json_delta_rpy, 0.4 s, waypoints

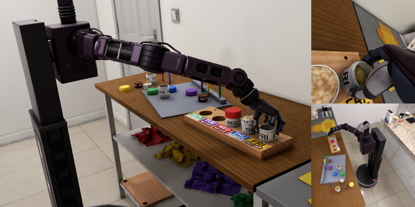R 478 -648 65, -3 -8 -100, 72 -70 3, 46, tips 12 9 105, 19 67 105, 6 67 105, -8 36 47, -18 35 43. Base. Camera -275 -1372 549, 42 84 -34, 88 -47 -9

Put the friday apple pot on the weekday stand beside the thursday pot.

{"arm": {"position": {"x": -0.5, "y": -0.1, "z": -1.2}, "thumb": {"thumb_x": 0.6, "thumb_y": -1.2, "thumb_z": 0.0}, "index": {"index_x": 0.0, "index_y": 0.6, "index_z": 0.0}, "middle": {"middle_x": 0.0, "middle_y": 0.5, "middle_z": 0.0}, "ring": {"ring_x": -0.1, "ring_y": -0.7, "ring_z": 0.7}, "little": {"little_x": 0.3, "little_y": 0.0, "little_z": 0.0}}, "base": {"forward": 0.4, "left": -0.6, "turn_left": 0.0}}
